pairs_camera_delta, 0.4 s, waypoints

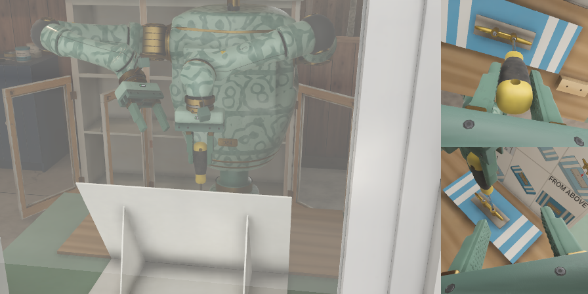R -164 -52 1296, 43 83 -37, -70 4 -72, 60. L -48 27 1254, -1 94 33, -100 -4 8, 33. Base. Camera 681, 0 -94 -34

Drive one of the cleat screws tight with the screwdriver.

R: position x=+0 y=+0 z=+0 | L: position x=+1 y=+2 z=+2 rotation rx=+0.0 ry=+50.8 rz=+17.8 grip=-10
